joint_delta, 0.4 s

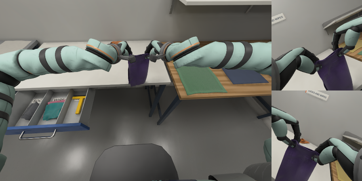R joints 92 68 -70 127 56 -71 121, 541 -78 1047, 35 41 -85, 92 1 38, 0, tips 13 35 103, 17 46 104, 4 45 104. L joints 90 50 -64 121 58 -87 126, 538 -1 1046, 34 -41 -85, -93 0 -38, 0, tips 14 -36 103, 18 -47 105, 4 -45 104. Torso joints 200. Base. Head -3 45. Camera 166 -5 1309, 57 -4 -82, -5 -100 1

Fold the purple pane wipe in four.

R461495494528453484532500t502514494i500490496m500496498 L467493486525461485526500t501486494i499512495m500503498 B500500500
